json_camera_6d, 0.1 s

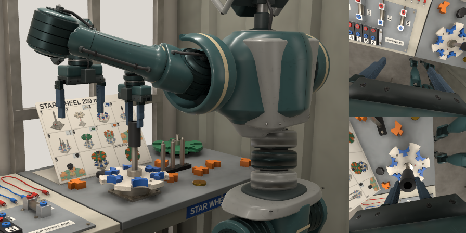R -127 20 1505, -1 98 19, 72 14 -68, 39. L -246 -15 1255, -1 98 18, 71 -12 70, 110. Base. Camera 527, 1 -98 -18
{"right": {"position": [-0.127, 0.020, 1.505], "rotation": [0.695, -0.126, 0.708, 0.719, 0.139, -0.681], "gripper": 0.039}, "left": {"position": [-0.246, -0.015, 1.255], "rotation": [-0.708, -0.133, 0.694, 0.706, -0.116, 0.698], "gripper": 0.110}, "base": [0.000, 0.000, 0.000]}

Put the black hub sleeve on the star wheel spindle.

{"right": {"position": [-0.127, 0.059, 1.512], "rotation": [0.695, -0.124, 0.708, 0.718, 0.140, -0.681], "gripper": 0.028}, "left": {"position": [-0.246, -0.015, 1.256], "rotation": [-0.708, -0.133, 0.694, 0.706, -0.116, 0.698], "gripper": 0.110}, "base": [0.000, 0.000, 0.000]}
